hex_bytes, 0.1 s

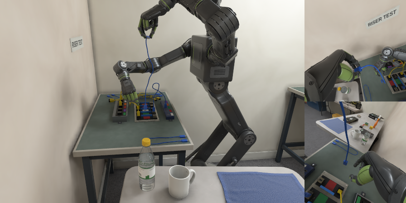R -91 411 1089, 31 95 7, 20 0 -98, 16, tips 15 25 124, 16 68 125, 6 44 74, -10 40 66, -21 39 59. L -23 45 995, -13 97 19, 97 8 24, 12, tips 14 -31 125, 25 -57 126, 6 -59 125, -10 -43 56, -22 -42 51. Base. Camera 553, 0 35 94, 100 1 0

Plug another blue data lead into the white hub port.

8088078168028067DAD448008008008008008008008008008008008008008008008038047FF800800800FFF800800800800800800800800800800800800800800800800800800
